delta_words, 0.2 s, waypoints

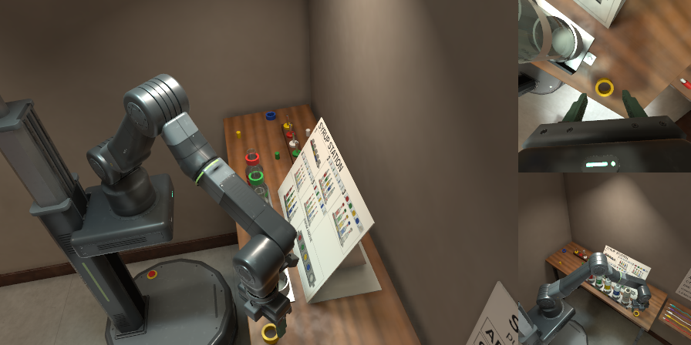R -71 825 447, 0 100 0, 74 0 -67, 64. Base. Camera 892, -7 65 76, 99 11 0

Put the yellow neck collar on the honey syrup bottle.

R down 16 tipaway 0 B500500500
